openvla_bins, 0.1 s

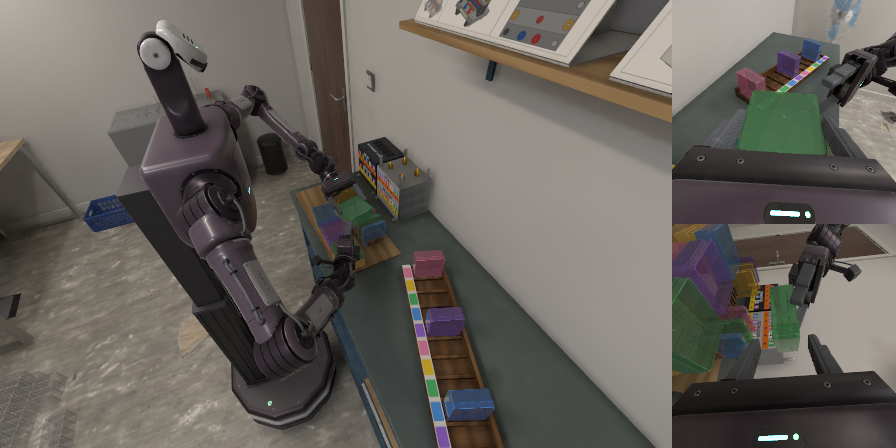R 49 25 1053, 17 -69 71, -9 -72 -68, 60. L 57 -71 1116, 57 77 -31, -81 45 -37, 98. Base. Camera 943, -10 -73 -68

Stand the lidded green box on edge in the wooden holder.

127 127 129 128 128 128 140 127 127 129 128 128 128 206 129 122 128
